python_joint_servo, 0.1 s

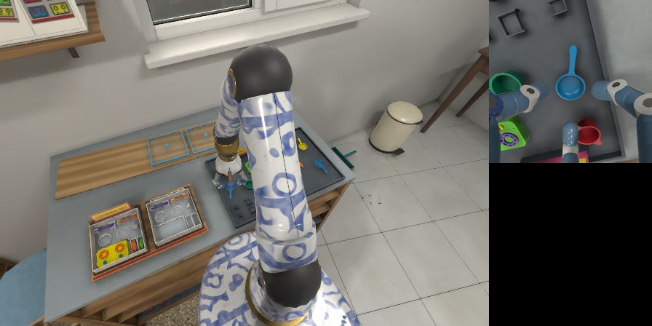R joints 12 35 6 119 -8 26 -41, 456 -44 56, 0 0 -100, 75 66 1, 50, tips 0 -33 146, 29 17 147, -29 17 146. Torso joints 514. Base. Camera 7 118 780, 55 -27 -79, -44 -90 0
arm.servo_j([0.210, 0.603, 0.113, 2.080, -0.132, 0.461, -0.715])
arm.gripper.move(0.050)
arm.move_thumb(0.000, -0.033, 0.146)
arm.move_index(0.029, 0.017, 0.147)
arm.move_middle(-0.029, 0.017, 0.146)
torso.move(0.514)
base.move(0.000, 0.000, 0.000)

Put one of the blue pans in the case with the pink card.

arm.servo_j([0.202, 0.621, 0.106, 2.087, -0.137, 0.436, -0.709])
arm.move_index(0.028, 0.016, 0.147)
arm.move_middle(-0.028, 0.016, 0.146)
